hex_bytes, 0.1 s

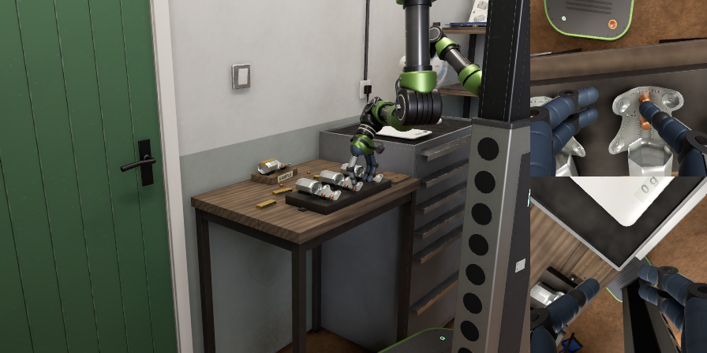R 558 274 1945, 0 100 0, 100 0 4, 39, tips 0 -29 145, 12 28 146, -12 28 146. L 313 495 1650, -1 100 -1, -82 -2 -57, 42, tips 0 30 147, 12 -29 147, -12 -29 147. Base. Camera 558, -1 28 96, 100 2 0

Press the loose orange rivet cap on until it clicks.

7FC8027FE800800800B098008008008008008008008008008058027E0800800800AB78007F87EF800800800800800800800800800
